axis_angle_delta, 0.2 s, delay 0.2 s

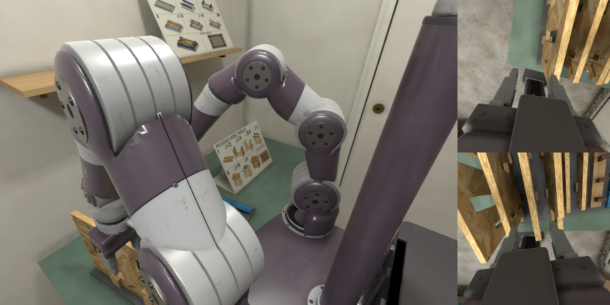R 411 -62 1163, 13 2 -99, 16 -99 0, 55. L 360 157 1191, 12 1 -99, 8 -100 0, 55. Base. Camera -37 283 1678, 51 -68 -52, -80 -60 0

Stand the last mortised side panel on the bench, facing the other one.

right position: 1.0 0.2 -0.4; rotation: 0.91 -0.30 0.28 0.2
left position: 0.0 0.0 0.0
base: 0.0 0.0 0.0
